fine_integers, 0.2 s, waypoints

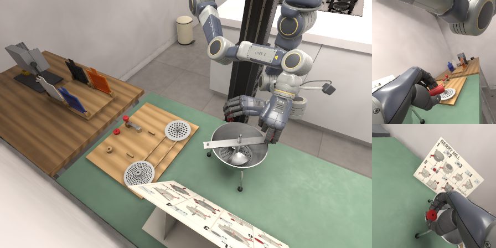R 443 326 172, 1 0 -100, 99 12 1, 23, tips 15 28 124, 24 65 125, 6 66 125, -9 41 57, -21 41 52. L 387 136 143, 22 -72 -66, -51 49 -70, 18, tips 15 -31 124, 21 -63 125, 4 -63 125, -13 -62 122, -28 -61 109. Base. Camera 916 357 710, -49 -43 -76, -60 80 -5
44318,32608,17242,20865,23450,80,2253,1538,2774,12420,2434,6492,12542,576,6563,12546,-943,4071,5722,-2116,4052,5203,38737,13627,14345,9155,-26945,12833,1759,1525,-3078,12423,2104,-6325,12534,389,-6349,12477,-1292,-6227,12201,-2812,-6126,10899,0,0,0

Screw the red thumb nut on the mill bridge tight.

44379,32480,17224,20855,23418,54,844,1565,3384,12285,2328,5976,12412,606,6240,12420,-1055,4187,5597,-2123,4170,5060,38825,13645,14297,9345,-26990,12744,240,1467,-4173,12125,2037,-5632,12343,398,-6116,12385,-1257,-5883,12133,-2848,-6008,10879,-29,29,2
